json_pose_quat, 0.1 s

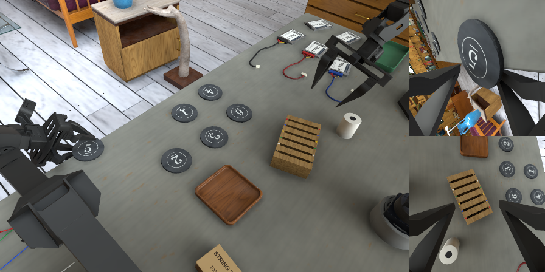R 266 -68 159, 16 53 -83, 98 2 20, 66. L 631 370 1, -7 -80 -59, 29 55 -78, 49. Camera 102 503 562, 46 -49 -74, -69 -72 5
{"right": {"position": [0.266, -0.068, 0.159], "rotation": [0.125, -0.650, -0.703, -0.259], "gripper": 0.066}, "left": {"position": [0.631, 0.370, 0.001], "rotation": [0.035, 0.144, 0.880, -0.452], "gripper": 0.049}}

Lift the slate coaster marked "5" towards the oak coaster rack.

{"right": {"rotation": [0.126, -0.650, -0.703, -0.259]}, "left": {"position": [0.634, 0.370, 0.009], "rotation": [0.037, 0.146, 0.880, -0.451], "gripper": 0.030}}
